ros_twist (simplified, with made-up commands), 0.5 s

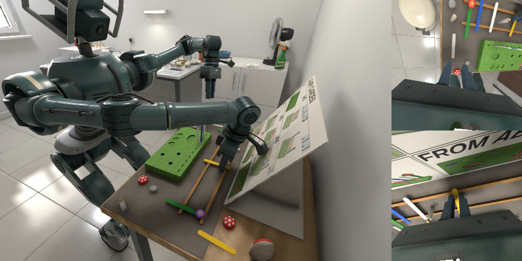R 559 -8 17, -20 0 -98, 0 -100 0, 12. L 398 261 131, 11 -25 -96, -13 -96 24, 24. Base. Camera 671 -448 432, -37 76 -54, 90 44 0

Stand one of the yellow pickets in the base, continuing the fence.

right_twist: {linear: {x: -0.004, y: 0.001, z: 0.037}, angular: {x: 0.00, y: -0.03, z: 0.00}}
right_gripper: {position: 0.000}
left_twist: {linear: {x: 0.000, y: 0.000, z: 0.000}, angular: {x: 0.00, y: 0.00, z: 0.00}}
left_gripper: {position: 0.024}
cmd_vel: {linear: {x: 0.000, y: 0.000}, angular: {z: 0.000}}
